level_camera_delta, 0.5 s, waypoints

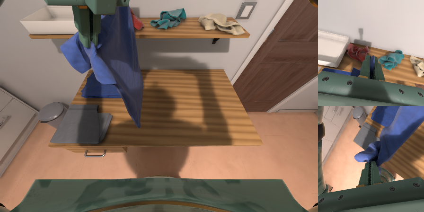R -134 103 233, -45 88 17, 65 19 74, 3. L -141 12 586, 0 46 89, 100 0 0, 7. Base. Head 0 54. Camera 1431, 0 81 58, 100 0 0

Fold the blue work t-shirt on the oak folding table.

R500500500500500500497 L500500500500500500498 B500500500 E500499
